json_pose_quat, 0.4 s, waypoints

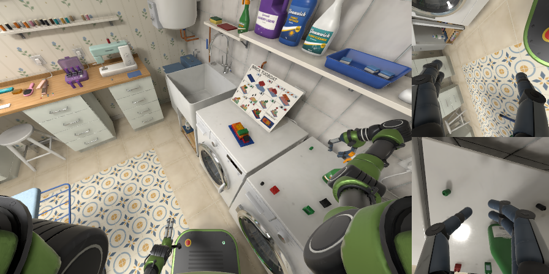R 526 -702 940, 1 -1 -100, -65 -76 0, 28, tips 0 -23 145, 12 22 146, -12 22 147. L 202 219 512, 72 0 -69, -69 0 -72, 126, tips 0 75 145, 12 -74 147, -12 -74 147. Base. Head 0 52. Camera 108 -3 1595, 62 0 -78, 0 -100 0
{"right": {"position": [0.526, -0.702, 0.940], "rotation": [0.003, 0.938, -0.348, 0.006], "gripper": 0.028, "thumb": [0.000, -0.023, 0.145], "index": [0.012, 0.022, 0.146], "middle": [-0.012, 0.022, 0.147]}, "left": {"position": [0.202, 0.219, 0.512], "rotation": [0.277, -0.650, 0.652, -0.275], "gripper": 0.126, "thumb": [0.000, 0.075, 0.145], "index": [0.012, -0.074, 0.147], "middle": [-0.012, -0.074, 0.147]}, "base": [0.000, 0.000, 0.000], "head": [0.001, 0.899]}

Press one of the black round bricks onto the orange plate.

{"right": {"position": [0.447, -0.760, 0.933], "rotation": [-0.001, 0.754, -0.657, -0.001], "thumb": [0.000, -0.024, 0.145], "middle": [-0.012, 0.022, 0.146]}, "left": {"rotation": [0.277, -0.650, 0.651, -0.276]}}
